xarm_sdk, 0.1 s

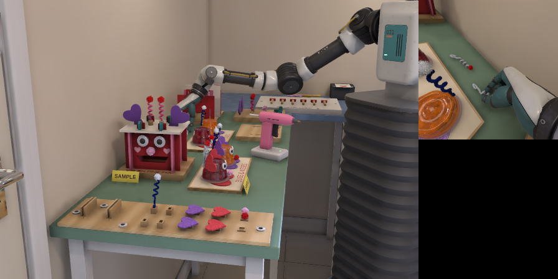R 557 -524 16, 3 26 -97, 98 -19 -2, 1, tips 15 36 126, 15 59 127, 6 44 74, -10 40 66, -22 39 60. Base. Camera 1199 1021 434, -42 -87 -27, -90 43 0
arm.set_servo_cartesian([557.1, -524.3, 15.7, -179.1, -14.9, 79.0])
arm.set_gripper_position(6)
arm.move_thumb(15.2, 35.8, 125.6)
arm.move_index(15.4, 59.5, 126.6)
arm.move_middle(6.0, 43.5, 74.1)
arm.move_ring(-9.8, 40.1, 66.4)
arm.move_little(-21.6, 39.1, 60.0)
base.move(0.0, 0.0, 0.0)

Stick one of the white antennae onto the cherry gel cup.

arm.set_servo_cartesian([555.8, -524.5, 21.0, -178.8, -15.0, 79.2])
arm.set_gripper_position(0)
arm.move_thumb(16.2, 46.3, 121.5)
arm.move_index(17.5, 48.5, 122.6)
arm.move_middle(6.0, 43.5, 72.1)
arm.move_ring(-9.8, 40.1, 63.9)
arm.move_little(-20.6, 39.1, 57.5)
